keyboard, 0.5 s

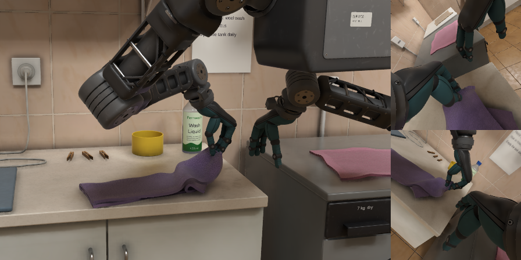R 184 365 1321, -1 100 2, -44 -2 90, 95, tips 15 -8 124, 21 102 125, 4 102 126, -12 103 121. L 72 379 1414, -9 99 -5, -89 -11 -43, 1, tips 15 -30 124, 21 -46 124, 4 -48 126, -13 -47 121. Base. Camera 463, 1 22 98, 100 -3 0

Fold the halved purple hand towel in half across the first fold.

R> a75 f25 s36 L> x1
